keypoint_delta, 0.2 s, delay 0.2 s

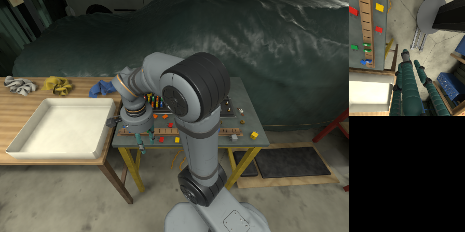R -118 574 353, 0 100 -1, 82 -1 -57, 44. Base. Head 0 49. Camera 755, 0 75 66, 100 0 0

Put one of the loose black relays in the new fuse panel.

R584525565507499509495499495 B500500500
